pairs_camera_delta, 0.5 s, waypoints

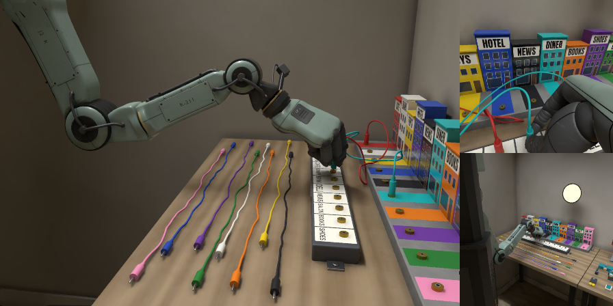R 219 14 918, 40 71 58, 71 16 -69, 0, tips 19 45 148, 22 68 150, 8 54 76, -14 51 67. Base. Camera 330, -1 -96 -28

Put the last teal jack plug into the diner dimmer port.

position x=-2 y=+15 z=+5 rotation rx=+0.0 ry=-0.1 rz=+0.3 thumb thumb_x=+3 thumb_y=+25 thumb_z=-10 index index_x=+4 index_y=-26 index_z=-12 middle middle_x=+0 middle_y=+0 middle_z=+0 ring ring_x=+0 ring_y=+1 ring_z=+0 | base forward=+0 left=+0 turn_left=+0.0
